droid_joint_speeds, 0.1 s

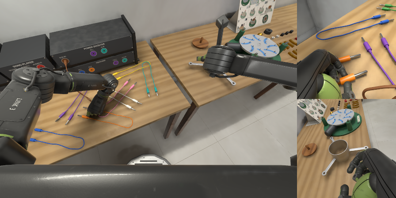R joints 80 53 -86 125 -147 100 -12, 523 -243 269, 71 24 -67, 17 -97 -17, 14, tips 17 27 106, 17 68 108, 6 44 74, -10 40 66, -22 39 59. L joints 72 25 -119 66 -93 97 44, 414 326 -5, 12 51 -85, 97 -23 0, 2, tips 19 -34 105, 19 -57 106, 6 -44 69, -10 -40 61, -21 -40 56. Torso joints 446. Base. Head 0 58. Camera 91 -1 640, 52 0 -85, 0 -100 0

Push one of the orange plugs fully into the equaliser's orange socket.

[0.00, 0.00, 0.00, 0.00, 0.00, 0.00, 0.00, 0.85, 0.000, 0.000, 0.000, 0.000, 0.000, 0.000, 0.000, 0.000, 0.000, 0.000, 0.000, 0.000, 0.000, 0.000, 0.000, 0.00, 0.00, 0.00, 0.00, 0.00, 0.00, 0.00, 1.00, 0.011, -0.026, -0.009, 0.002, 0.039, -0.018, 0.000, 0.000, -0.010, 0.000, 0.000, 0.000, 0.000, -0.006, -0.013, 0.000, 0.000, 0.000, 0.00, 0.00, 0.00]
